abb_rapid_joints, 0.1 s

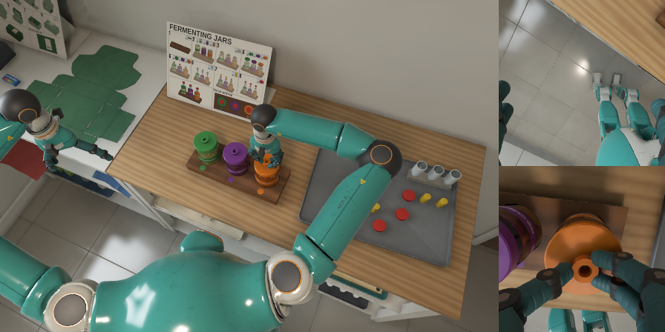R joints 101 74 -84 112 -76 82 -9, 421 -228 152, -1 0 -100, -38 -92 0, 14, tips 0 -16 145, 12 16 146, -12 15 146. L joints 113 80 -69 102 -63 108 -38, 397 272 340, 0 0 -100, 0 -100 0, 126, tips 0 75 145, 12 -74 147, -12 -74 147. Torso joints 481. Base. Camera -73 -181 1088, 46 1 -89, -11 -99 -7
T_ROB_R: MoveAbsJ [101.0,74.0,-84.2,112.3,-76.2,82.4,-9.3], vmax, fine, tool0;
T_ROB_R: g_MoveTo 14.2;
T_ROB_R: Set_thumb [0.0,-15.6,144.7];
T_ROB_R: Set_index [11.5,16.2,146.1];
T_ROB_R: Set_middle [-11.5,15.2,146.2];
T_ROB_L: MoveAbsJ [112.6,80.3,-68.9,101.8,-62.7,108.4,-37.9], vmax, fine, tool0;
T_ROB_L: g_MoveTo 126.1;
T_ROB_L: Set_thumb [0.0,75.1,145.5];
T_ROB_L: Set_index [11.5,-74.0,146.6];
T_ROB_L: Set_middle [-11.5,-74.0,146.6];
Set_torso [480.6];
Set_base [0.0,0.0,0.0];

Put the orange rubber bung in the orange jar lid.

T_ROB_R: MoveAbsJ [101.3,73.8,-84.8,111.9,-76.1,82.2,10.4], vmax, fine, tool0;
T_ROB_R: g_MoveTo 0.0;
T_ROB_R: Set_thumb [0.0,-5.5,141.0];
T_ROB_R: Set_index [11.5,7.3,143.2];
T_ROB_R: Set_middle [-11.5,8.3,143.8];
Set_base [-0.1,0.0,0.0];
